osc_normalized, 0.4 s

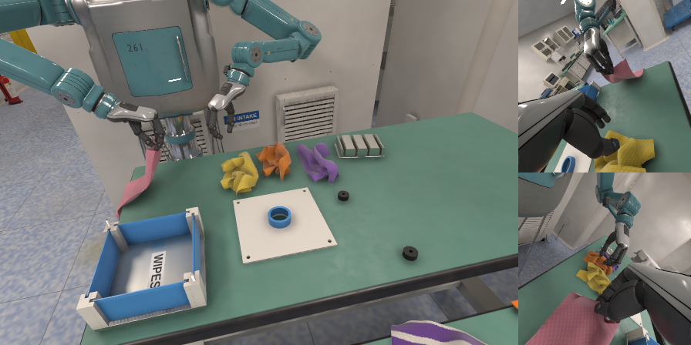R 380 -8 143, 1 16 -99, 2 99 16, 0, tips 14 38 124, 18 50 125, 3 46 125. L 344 175 132, 6 -6 -100, -65 75 -8, 32, tips 15 -23 124, 21 -70 125, 4 -70 125. Base. Camera 1102 175 503, -81 10 -57, 18 98 -8

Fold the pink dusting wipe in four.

[-0.003, 0.030, 0.001, 0.008, 0.008, 0.002, 0.99, 0.000, 0.000, 0.000, 0.000, 0.000, 0.000, 0.000, 0.000, 0.000, 0.000, 0.000, 0.000, 0.000, 0.000, 0.000, 0.34, 0.000, 0.000, 0.000, 0.000, 0.000, 0.000, 0.000, 0.000, 0.000, 0.000, 0.000, 0.000]
